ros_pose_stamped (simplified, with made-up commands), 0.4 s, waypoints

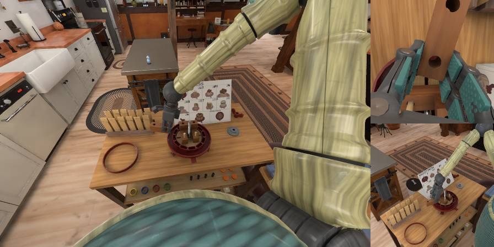R 614 -95 174, 11 18 -98, 88 -47 1, 33. Base. Camera 126 -28 705, 65 -23 -72, -33 -94 0
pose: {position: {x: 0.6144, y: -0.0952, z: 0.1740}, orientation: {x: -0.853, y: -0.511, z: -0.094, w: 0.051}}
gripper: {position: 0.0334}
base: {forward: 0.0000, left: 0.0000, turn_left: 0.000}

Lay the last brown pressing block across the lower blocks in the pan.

pose: {position: {x: 0.5168, y: -0.2112, z: 0.2057}, orientation: {x: -0.780, y: -0.618, z: -0.081, w: 0.063}}
gripper: {position: 0.0005}
